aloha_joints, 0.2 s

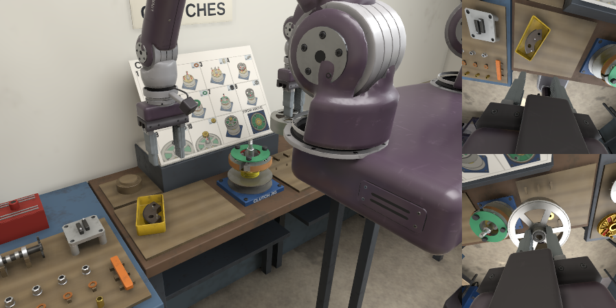R joints -5 32 31 85 0 32 5, 472 -153 202, -1 0 -100, 0 -100 0, 30. L joints 11 29 33 92 -1 27 -9, 439 262 195, -1 1 -100, 0 -100 -1, 52. Torso joints 799. Base. Camera -197 532 532, 74 -51 -44, -57 -82 -1
[0.185, 0.500, 0.579, 1.599, -0.024, 0.466, -0.160, 0.56, -0.088, 0.552, 0.549, 1.484, -0.002, 0.561, 0.088, 0.32, 0.799, 0.000, 0.000, 0.000]

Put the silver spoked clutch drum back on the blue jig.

[0.186, 0.500, 0.579, 1.599, -0.023, 0.465, -0.162, 0.56, -0.197, 0.517, 0.516, 1.483, 0.007, 0.630, 0.190, 0.00, 0.799, 0.000, 0.000, 0.000]
